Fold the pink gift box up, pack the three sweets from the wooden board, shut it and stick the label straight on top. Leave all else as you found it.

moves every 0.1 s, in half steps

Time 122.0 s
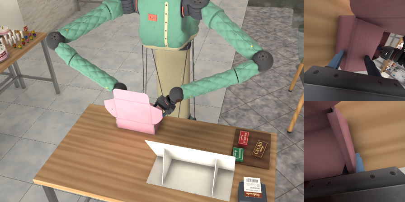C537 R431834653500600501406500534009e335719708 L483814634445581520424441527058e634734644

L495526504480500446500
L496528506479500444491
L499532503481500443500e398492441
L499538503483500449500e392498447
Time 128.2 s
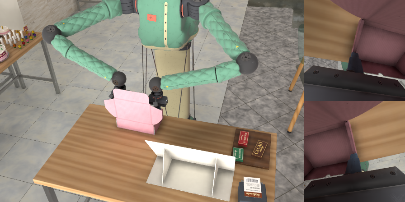C537 R432815653500600500406500534000e332708710 L487814633500600500406500534000e609726627

R500512500 L500514500
R500516500 L500518500e489506497
hold
R498510501 L502512499
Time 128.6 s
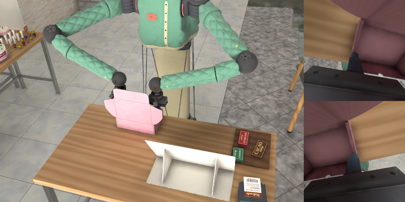C537 R432815653500600500406500534000e333708709 L487815633500600500406500534000e608725627

R499490503 L504490499
R494462502500496500540 L511464496500500500540
R485430505497476499540 L540444487498498501500
R472414511493454498540e472440537 L577440479498496501500e573458524
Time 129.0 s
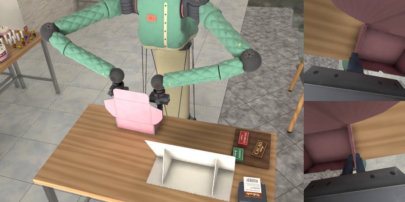C537 R429806652500600499403501523021e330704712 L493808630500600500406500533008e613722628

R465426516492440496540e470444543 L605458472500496500500e595460538
R460440513492432496540e469456548 L616474462500496500500e598466548
R459452509492430496540e472466549 L617490453502496499500e588474551
R458458507492432496539e474470549 L611494447502496499529e580478552
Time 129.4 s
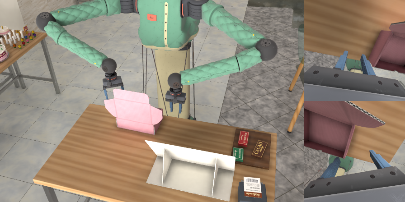C537 R422795655504600495402503480090e323693724 L514803623500600500405499531040e634714639

R456458508493430498500 L610498437499496498500e571482550
R457456510493430498500 L604500432e561482545
R458454512492430496500 L600502427500498500500e546484538
R458452514492430496500 L598504421500496500500
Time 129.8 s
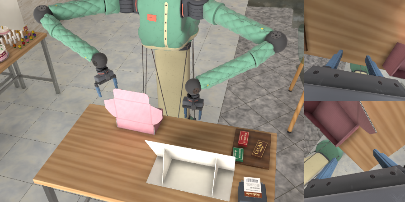C537 R412784657511599493429503430110e317687737 L539803606499600501404499528069e650709650

R462456512492434496500 L593504423
R461460511495438497500 L596506420
R469468508495452497500 L595506418497498499500e516496516
R481480506497468499500 L593506419e509496510
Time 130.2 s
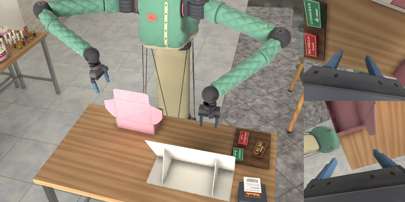C537 R406777658515599494459500409110e313684749 L557805591500600500404500527069e657707657

R491490505498484501500 L595504418500498500500e506498506
L595506418500498500500
R501498502500500500500 L594504421
L593508423497498499500e490500489
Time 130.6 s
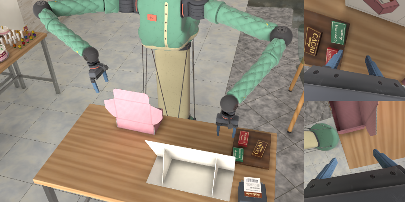C537 R405776659516599494466500406110e313684750 L580807571499600501403499526069e660707660

L583520431
L569532442499498498500
L539538466
L511536490
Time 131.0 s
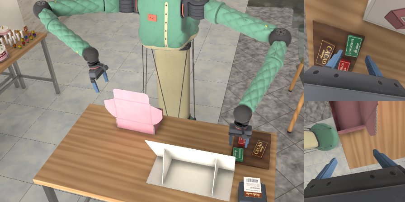C537 R405776658516599494466500406110e313684750 L592814560500600501403500525069e658708658

L499520503
L497506505
hold
hold
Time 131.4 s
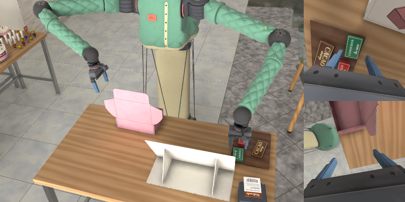C537 R405776659516599494466500406110e313684750 L592817561500600500403500525069e657710657

hold
R499498503
hold
R497498505
R496498506
R496498506
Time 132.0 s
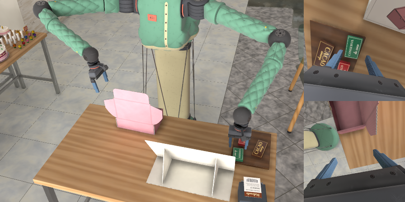C537 R405776659516599494466500406110e313684750 L592817561500600500403500525069e657710657

hold
hold
L502510499
L504526499
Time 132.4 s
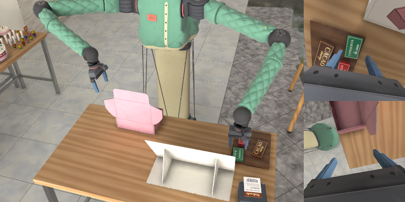C537 R404776659516599494466500406110e313684751 L592818560500600500403500525069e657710657

L503544497500498500500
L505552496
L504548499e474520479
L501532502
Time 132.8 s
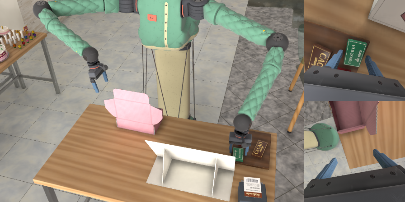C537 R404776659516599494466500406110e313684751 L593828559500600501403500524069e654714655

L499516503
L499508504498500501497
hold
L501498502
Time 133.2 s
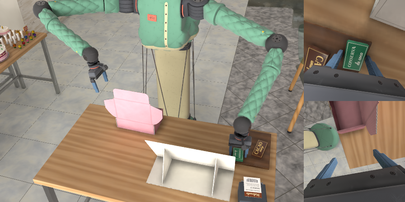C537 R404776659516599494466500406110e313684751 L593832559500600500403500524069e653715654

L498496501500500500497
hold
L499496503500500500497
hold
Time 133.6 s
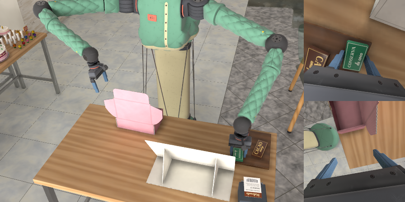C537 R404776659516599494466500406110e313684751 L593832559500600500403500524060e653715654

L501496502499500498497
hold
L499494503500500500497
hold
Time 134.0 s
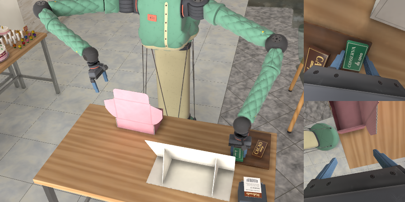C537 R404776659516599494466500406110e313684751 L593832559500600500403500524055e653715654

L499496503500500500497
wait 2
L499492503
L499478503
L497458503
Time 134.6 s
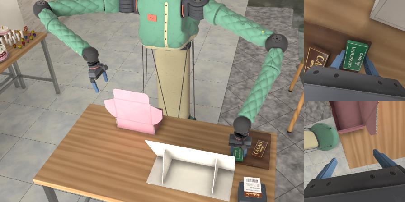C537 R404776659516599494466500406110e313684751 L593830559500600500403500524054e653715654

L487434513
L473420526
L444434548500502500500e504478501
L420460570
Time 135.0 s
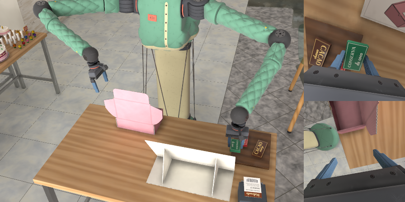C537 R404776659516599494466500406110e313684751 L587817564500600500403500524054e657709658

L408476579500504500500
L409482581
L403482584e481504481
L407480581500504500500e478504478
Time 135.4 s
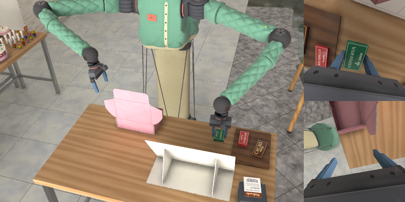C537 R404776659516599494466500406110e313684751 L570813579500600500403500526054e657709657

L405480582e475506475
L405480584503504501500e469508470
L407480581e464510466
L407480581500504500500e458514463
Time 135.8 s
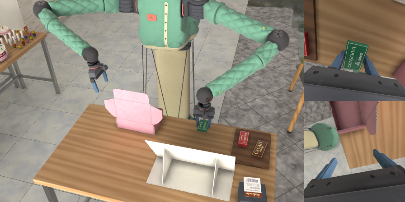C537 R404776659516599494466500406110e313684751 L548809598500600500404500529054e653709653

L407480581e455512460
L404480580500502500500e450512455
L402484572501502502500e438518451
L395486566503504501500e425522445
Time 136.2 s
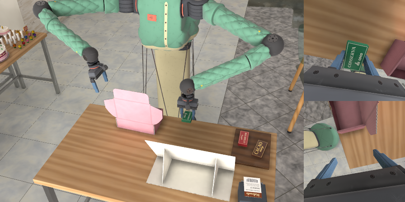C537 R404776659516599494466500406110e313684751 L527806615500600500405500531054e644712645

L392490556e413524440
L386492550500502500500e402526438
L387496546e394528440
L387496541500502500500e389526444
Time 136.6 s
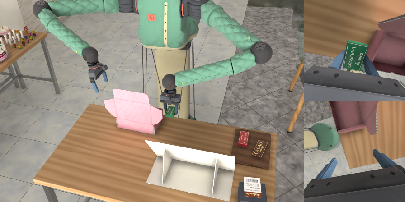C537 R404777659516599494466500406110e313684750 L507805624500600500405500532054e625717633

L385496540e384526447
L384496538e382528454
L382498539501502502500e379526459
L386498537e382526467
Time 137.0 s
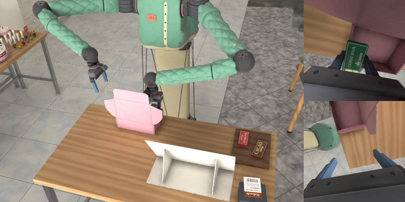C537 R404777659516599494466500406110e313684751 L481805632501600500406501533054e601722623

L384496538e375524471
L387498539e375522478
L390504536
L402510534498502501500
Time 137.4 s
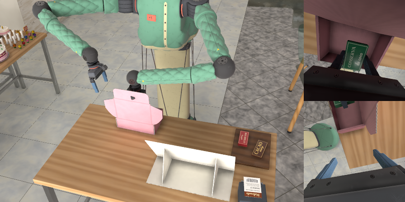C537 R404777659516599494466500406110e313684751 L453806641500600500406500534054e575726618

L427514528
L454510519
L482504510501500502500
L497500505
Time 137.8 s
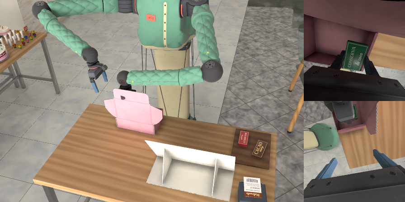C537 R404777659516599494466500406110e313684750 L442808645500600500406500534054e563730618

hold
hold
hold
L501496502
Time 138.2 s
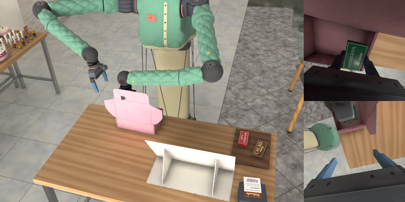C537 R404776659516599494466500406110e313684750 L442809645500600500406500534054e563730618

hold
L504496501
L506496500
hold
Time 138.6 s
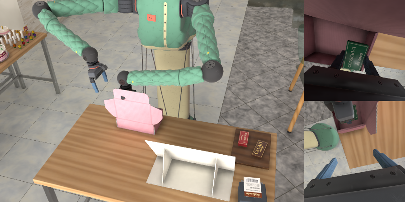C537 R404777659516599494466500406110e313684750 L442809645500600500406500534054e563730618

hold
hold
L501522502e490512503
L500552500e488528508
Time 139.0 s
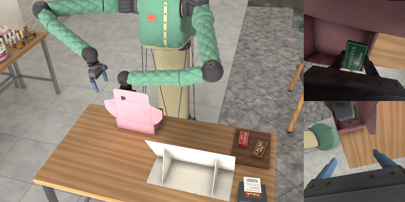C537 R404776659516599494466500406110e313684750 L442810645500600500406500534054e563731619

L502582499e485544513
L503594497e484550516
L504582501
L503556501
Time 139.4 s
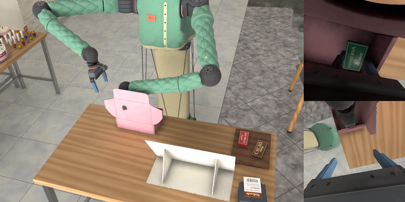C537 R404777659516599494466500406110e313684750 L442829644500600500406500534054e562739621

L503532501
L501516502500500500506
hold
hold
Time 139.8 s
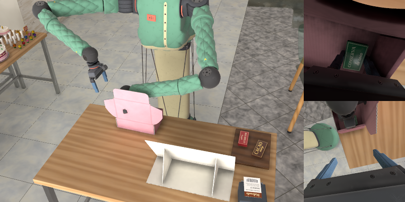C537 R404776659516599494466500406110e313684750 L442834644500600500406500534060e561742623

hold
L503494501
L503470501
L503440501e499472490
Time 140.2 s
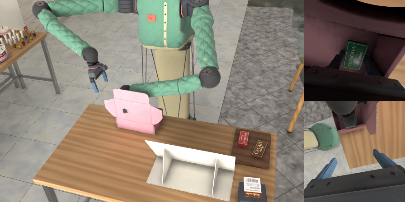C537 R404777659516599494466500406110e313684750 L442832644500600500406500534060e561741622

L503404501e501450483
L508384499e511444482
L535390493e537446486
L570414481500500500500e566450491
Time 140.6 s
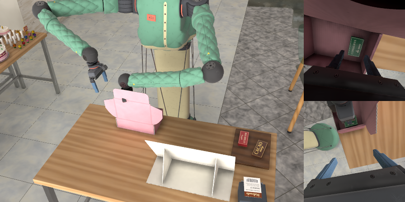C537 R404777659516599494466500406110e313684750 L445810644500600500406500534060e566730619

L602448471e599464501
L622480468e618478512
L628496467e620482520
L628498467e620480526
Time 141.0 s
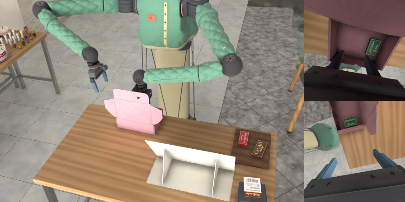C537 R404776659516599494466500406110e313684750 L468804637500600500406500534060e591723621

L626496467e618480533
L625496465e616480540
L628496467e614482547
L630496466e612478552
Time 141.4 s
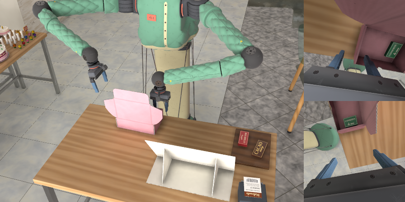C537 R404777659516599494466500406110e313684751 L495803629500600500406500534060e618718630

L627496465e604474554
L629498462500498500504e600474560
L625498463
L628500460
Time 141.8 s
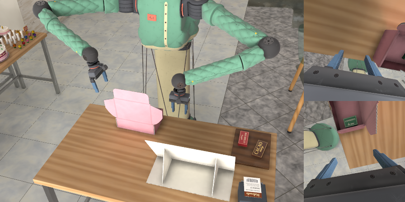C537 R404776659516599494466500406110e313684751 L523803621499600500406499534064e642712644

L623502458499500498500
L624504455e565478559
L620504456e559478557
L622502456e555482558
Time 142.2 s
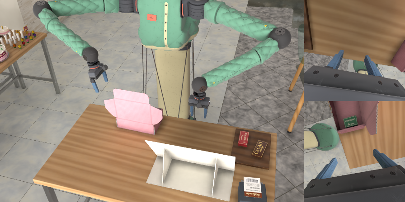C537 R404776659516599494466500406110e313684751 L549804612500600500406500534064e659707659

L620504456e547486554
L622504454e542490551
L624504453e536488547
L620504454e530488541
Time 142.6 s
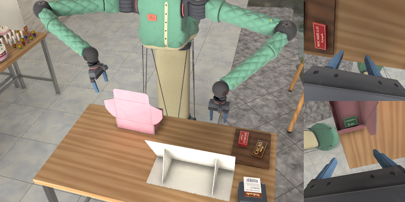C537 R404776659516599494466500406110e313684750 L575806602500600500406500534064e670704672

L622502454499498498500e524490534
L620506456
L611518459
L593532468
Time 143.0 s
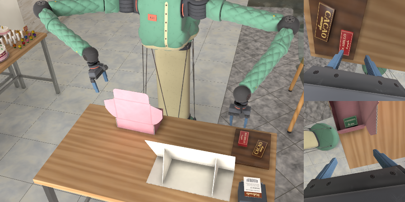C537 R404776659516599494466500406110e313684751 L598808593500600501406500533064e675702681

L553538481
L515536495
L498522501
hold
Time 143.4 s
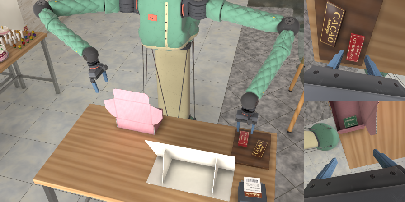C537 R404776659516599494466500406110e313684751 L608816589500600501406500533064e675703680

hold
hold
hold
hold
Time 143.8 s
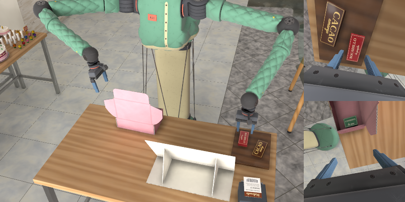C537 R404776659516599494466500406110e313684751 L608816589500600500406500533064e675703680

hold
hold
L497496503
hold
L497496503
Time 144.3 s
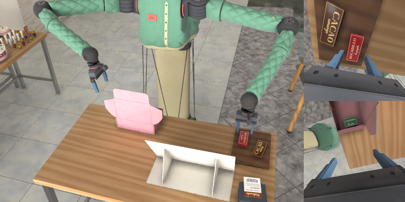C537 R404776659516599494466500406110e313684751 L607816589500600500406500533064e675703680

hold
hold
hold
L499510503
L499528503
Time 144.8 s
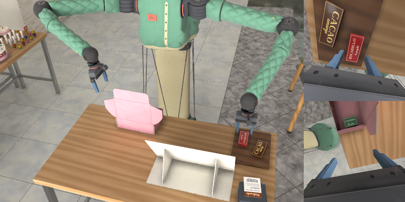C537 R404776659516599494466500406110e313684751 L607818589500600500406500533064e674704680

L498546501500498500500
L498554501e479514469
L498546501
L501532502498500501500
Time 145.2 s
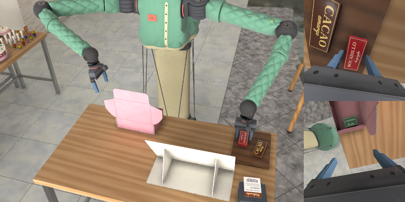C537 R404776659516599494466500406110e313685751 L607829589500600500405500532064e672706675

L499518504
L499508504500500500497
hold
hold
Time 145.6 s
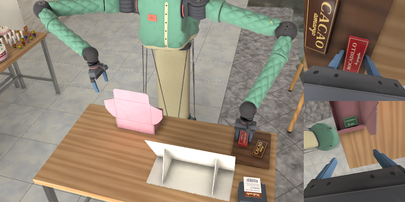C537 R404776659516599494466500406110e313684751 L607831589500600500405500532061e671707675

L498498501500500500497
hold
L499496503498500501497
hold
